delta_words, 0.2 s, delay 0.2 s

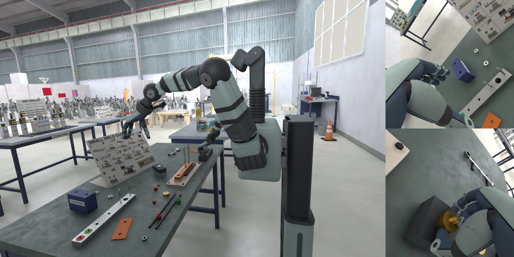R 50 479 1415, 0 100 -1, -84 0 54, 13, tips 14 21 90, 15 56 92, 5 37 60, -8 34 53. L -239 178 814, 0 100 0, 95 0 -32, 81, tips 13 10 103, 18 -89 104, 3 -89 105, -11 -90 102. Base. Camera 518, -1 19 98, 100 6 0

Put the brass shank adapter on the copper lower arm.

R up 4 close 13t501508497i501490496m501500497r500500498 L right 0 B500500500
